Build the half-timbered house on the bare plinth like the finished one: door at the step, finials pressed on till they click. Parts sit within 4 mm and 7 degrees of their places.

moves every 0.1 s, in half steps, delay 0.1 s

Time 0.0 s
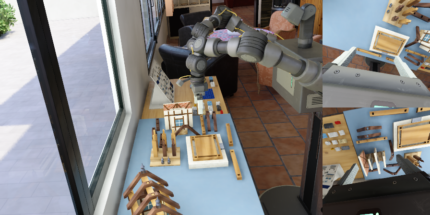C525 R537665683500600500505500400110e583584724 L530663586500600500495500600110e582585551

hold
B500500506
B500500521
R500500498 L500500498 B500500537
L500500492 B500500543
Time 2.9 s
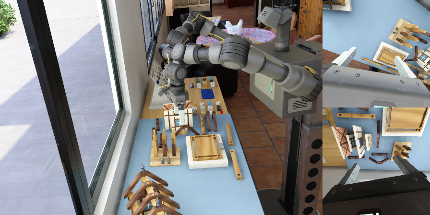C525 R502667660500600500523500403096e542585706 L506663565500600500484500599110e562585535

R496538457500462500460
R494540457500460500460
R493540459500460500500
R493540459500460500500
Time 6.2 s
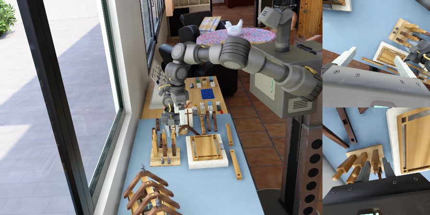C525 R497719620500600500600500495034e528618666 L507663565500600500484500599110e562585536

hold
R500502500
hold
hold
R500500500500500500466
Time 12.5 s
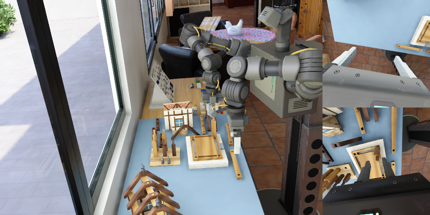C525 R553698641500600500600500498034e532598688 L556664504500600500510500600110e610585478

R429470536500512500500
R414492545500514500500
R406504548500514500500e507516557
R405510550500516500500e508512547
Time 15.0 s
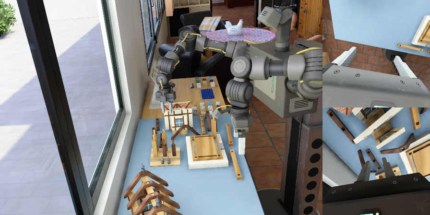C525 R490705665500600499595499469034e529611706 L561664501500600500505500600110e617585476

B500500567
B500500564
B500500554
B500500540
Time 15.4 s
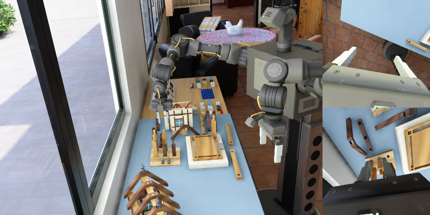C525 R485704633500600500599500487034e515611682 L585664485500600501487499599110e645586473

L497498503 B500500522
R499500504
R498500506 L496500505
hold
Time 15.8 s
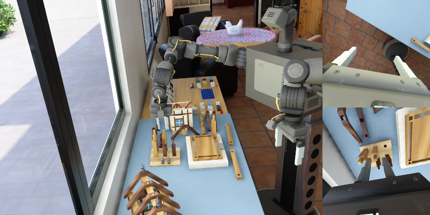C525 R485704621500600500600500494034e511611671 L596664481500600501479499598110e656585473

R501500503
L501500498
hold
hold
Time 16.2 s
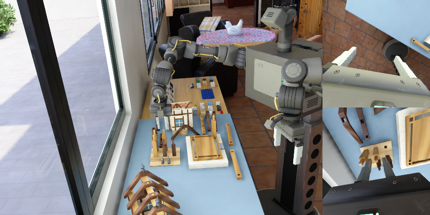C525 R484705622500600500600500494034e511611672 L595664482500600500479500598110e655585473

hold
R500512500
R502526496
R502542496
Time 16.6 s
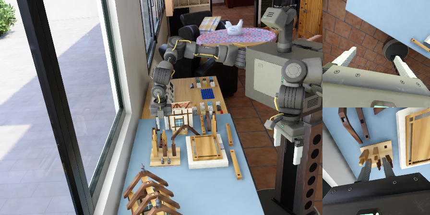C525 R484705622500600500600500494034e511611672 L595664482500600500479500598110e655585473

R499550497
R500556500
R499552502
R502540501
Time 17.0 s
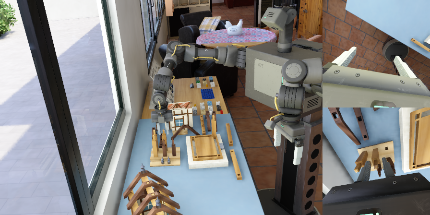C525 R484715621501600500600499494034e510617670 L595664482500600500479500598110e655585473

R502522501
R500508500
hold
hold
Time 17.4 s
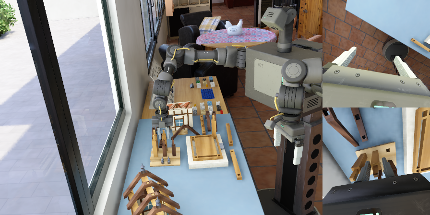C525 R485721621500600500600500494034e509621670 L595664482500600500479500598110e655585473

R500500500502500501466
hold
hold
hold
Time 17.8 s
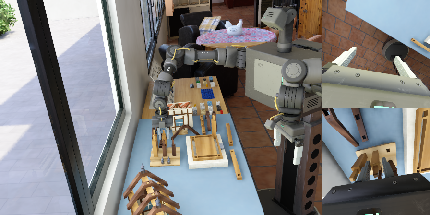C525 R484721621500600501600500494025e509621669 L595664482500600500479500598110e655585473

hold
hold
R500496500
R500484500
R502468501
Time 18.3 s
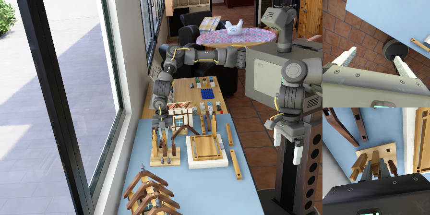C525 R484720621500600501600500494021e509621669 L595664482500600500479500598110e655585473

R503450499e506462511
R508434497e509452510
R524418490500498500500e511444509
R543410481e514442508
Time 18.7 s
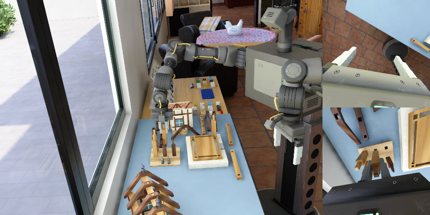C525 R486709621500600500600500494021e510615671 L595664482500600500479500598110e655585473

R565414469e515444500
R583432461e515452491
R596458456500498500500e510468480
R602482453e506482470
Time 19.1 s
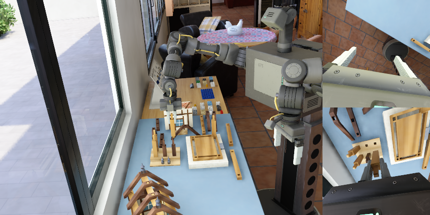C525 R500694614499600500600501495021e513604671 L595664482500600500479500598110e655585473

R604502452501498498500e502494458
R607512451e503500447
R607518451499498497500e505506437
R607520451
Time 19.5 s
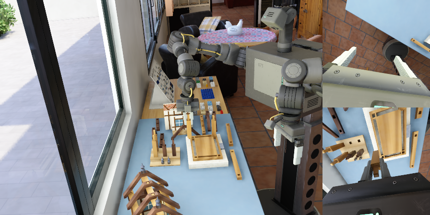C525 R521694605499600500600501496021e514601663 L595664482500600500479500598110e655585473

R602526452500498500500
R602534453500498500500
R591538458
R578540463498498499500
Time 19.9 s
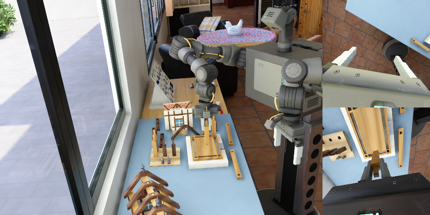C525 R542700595499600500600501498021e516604647 L595664482500600500479500598110e655585473

R559532473
R542522483e512512460
R523512492
hold
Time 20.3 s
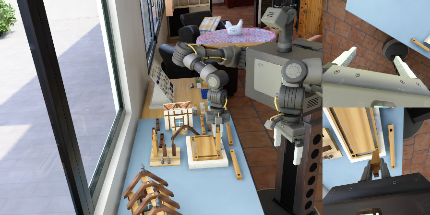C525 R553706590499600500600501498021e519609634 L595664482500600500479500598110e655585473

hold
R500500500
hold
hold
hold
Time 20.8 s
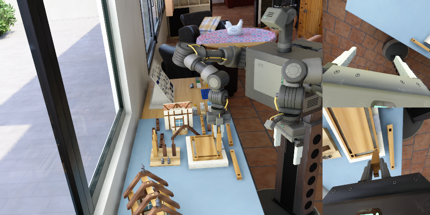C525 R554706590500600499600500498021e520610633 L595664482500600500479500598110e655585473

R500502500
R498504499
R498508499
R500508500
R502512501
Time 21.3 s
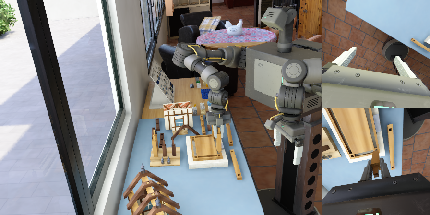C525 R554707590500600499600500498021e519610633 L595664482500600500479500598110e655585473

R500514500
R500516500
R500516500
R500514500
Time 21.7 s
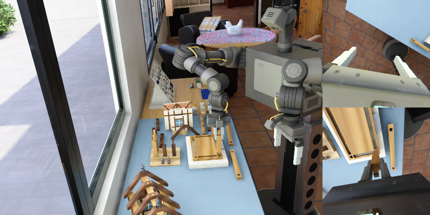C525 R554710590500600500600500498021e519613632 L595664482500600500479500598110e655585473

R500512500
R500510500
R500510500
R500512500
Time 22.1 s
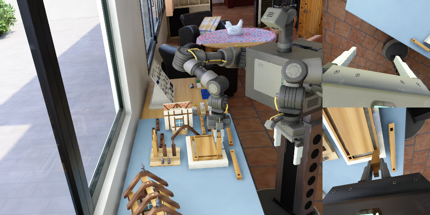C525 R554713590500600499600500498021e519615631 L595664482500600500479500598110e655585473

R499512502
R499510502
hold
hold
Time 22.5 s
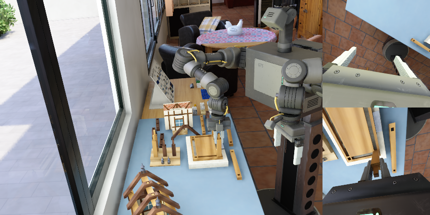C525 R554715590500600499600500498021e519617631 L595664482500600500479500598110e655585473

hold
R502500501500500500513
hold
R500500500
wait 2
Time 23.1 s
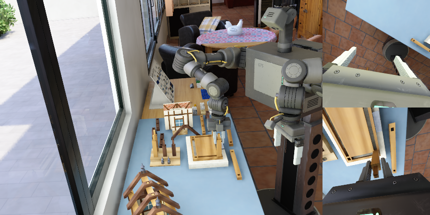C525 R554715590499600499600501498034e519617631 L595664482500600500479500598110e655585473

hold
R500488500
R500466500
R499438502
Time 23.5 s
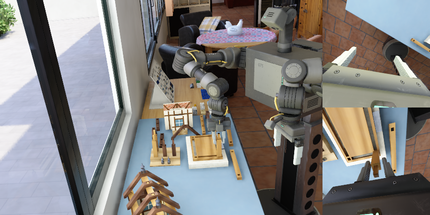C525 R554715590500600499600500498034e519617631 L595664482500600500479500598110e655585473

R497414503e510426522
R484408506
R466420514
R440448525
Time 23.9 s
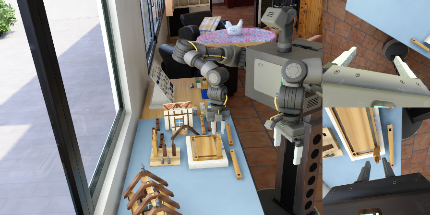C525 R552699590499600499600501498034e520604636 L595664482500600500479500598110e655585473

R415476534
R399496540
R395506543
R395508543500502500500e486508566
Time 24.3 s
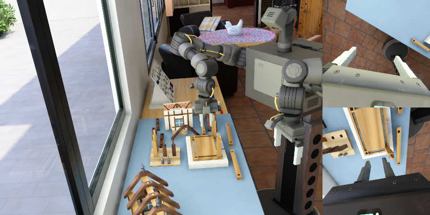C525 R537692596500600499600500498034e517600650 L595664482500600500479500598110e655585473

R395508543e491504557
R396506541e493508549
R396508541e492512540
R396510541502502501500
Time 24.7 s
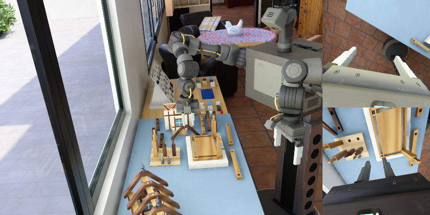C525 R515694605500600499600500498034e514602663 L595664482500600500479500598110e655586473

R395510543
R396516541
R399524540
R404530538
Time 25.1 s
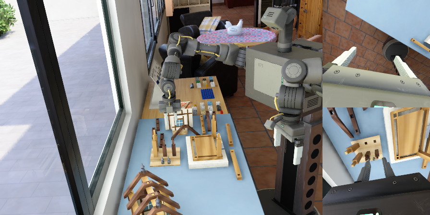C525 R494696613501600500600499497034e512605668 L595664482500600500479500598110e655585473

R415534534499502502500
R431532525
R451524519
R472514510
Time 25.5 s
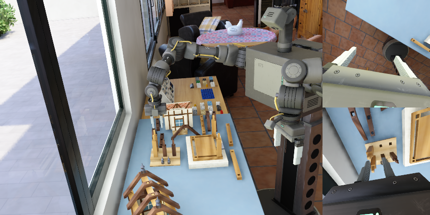C525 R476703620501600500600499496034e511611667 L595664482500600500479500598110e655585473

R488508504
R496502500
hold
R500500500
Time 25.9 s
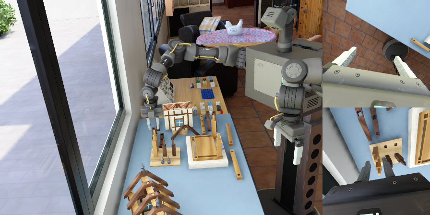C525 R472705622500600500600500496034e510613666 L595664482500600500479500598110e655585473

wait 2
R500512500
R502524501500502500500
R502540501
R500550500
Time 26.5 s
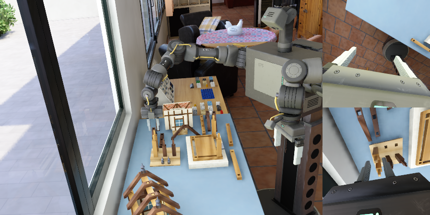C525 R472707622500600500600500496034e510615665 L595664482500600500479500598110e655585473

R500556500
R500552500
R500538500
R500522500
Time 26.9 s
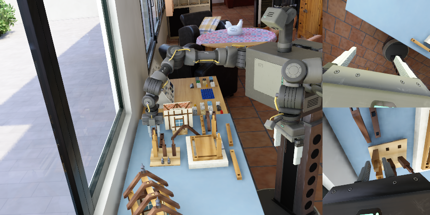C525 R472718622500600500600500495034e509622664 L595664482500600500479500598110e655585473

R500508500
hold
hold
hold
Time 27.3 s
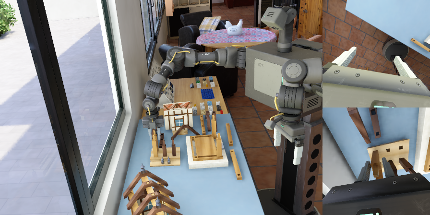C525 R472721622500600500600500495034e509624664 L595664482500600500479500598110e655585473

R499500502500500500466
hold
hold
hold
hold
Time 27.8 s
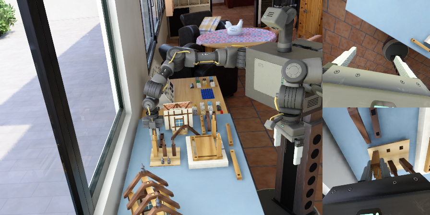C525 R472721622500600500600500495021e509624664 L595664482500600500479500598110e655585473

hold
R500492500
R500476500
R502458501
R504444500
R517436505
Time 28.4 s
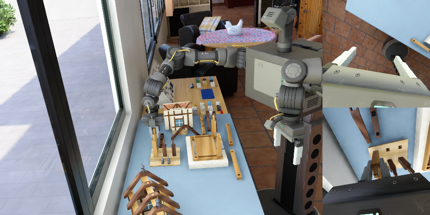C525 R472717622500600500600500495021e509621665 L595664482500600500479500598110e655585473

R540436512
R566448523
R591466531501498498500
R604482537
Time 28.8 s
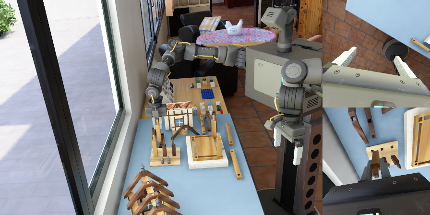C525 R479704624499600500600501495021e510613673 L595664482500600501479500598110e655585473

R609488539501498498500e513484573
R610494537500498500500e513488562
R610500537e512496550
R605510535501498498500e507504540
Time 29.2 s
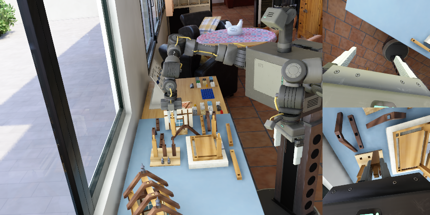C525 R501701632499600500600501497021e513610688 L595664482500600500479500598110e655585473

R595518533e504510532
R577522528499498497500e503514519
R557518519
R535512510
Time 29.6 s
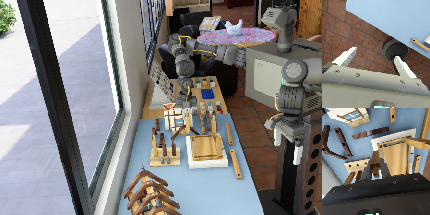C525 R520704639499600500600501498021e514611694 L595664482500600500479500598110e655585473

R517506505501500498500
hold
hold
hold
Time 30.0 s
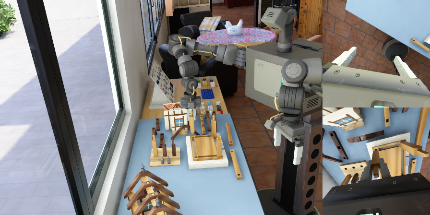C525 R524706640500600500600500498021e514612695 L595664482500600500479500598110e655585473

hold
R500504500
R500506500
R500508500
R500510500
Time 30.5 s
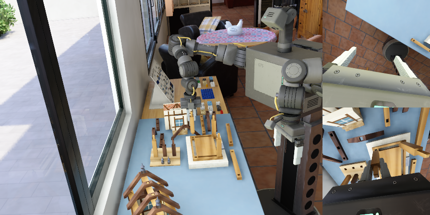C525 R524707640500600500600500498021e514613695 L595664482500600500479500598110e655585473

R500514500
R500516500
R500518500
R500518500
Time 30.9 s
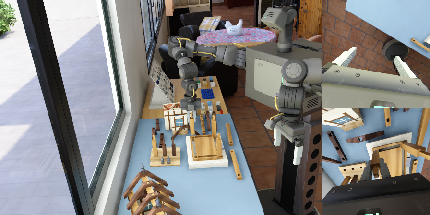C525 R524709640500600500600500498021e513615695 L595664482500600500479500598110e655585473

R500516500
R502514501
R502510501
R500508500
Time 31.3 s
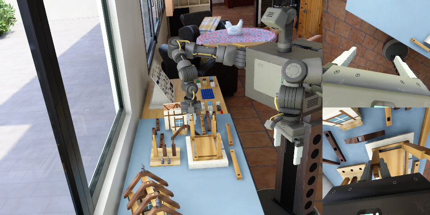C525 R524713640500600500600500498021e512618694 L595664482500600500479500598110e655585473

R500510500
R500514500
hold
R500504500
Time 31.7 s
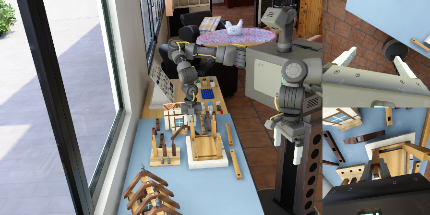C525 R524715640500600500600500498021e512619694 L595664482500600500479500598110e655585473

R500502500
hold
hold
R500502500500500500513
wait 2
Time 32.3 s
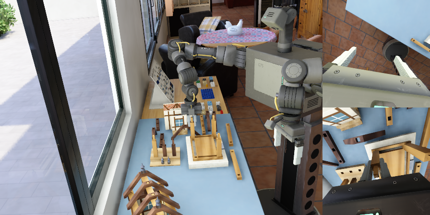C525 R524715640500600500600500498021e512620693 L595664482500600500479500598110e655585473

hold
hold
hold
R500488500
R500466500
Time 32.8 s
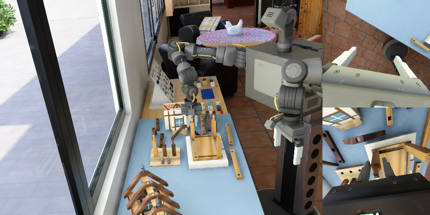C525 R524716640500600500600500498034e512620693 L595664482500600500479500598110e655585473

R500438500e511452509
R498414499e518436510
R486408492e519436506
R471420481e516442498
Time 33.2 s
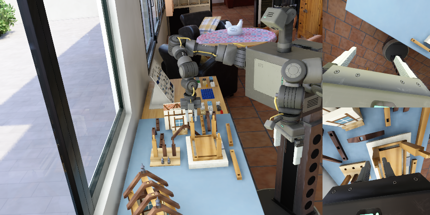C525 R524705640500600500600500498034e514611695 L595664482500600500479500598110e655585473

R449446470e511450474
R425474456e501466457
R409496447e491488442
R405508443500502500500e486504436
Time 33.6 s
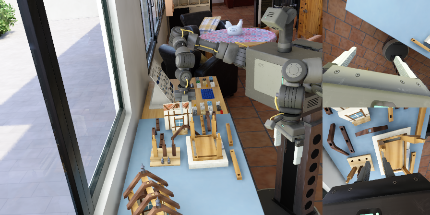C525 R515692634500600500600500498034e516601692 L595664482500600500479500598110e655585473

R405512443
R404516445
R404522445
R406530446499502502500
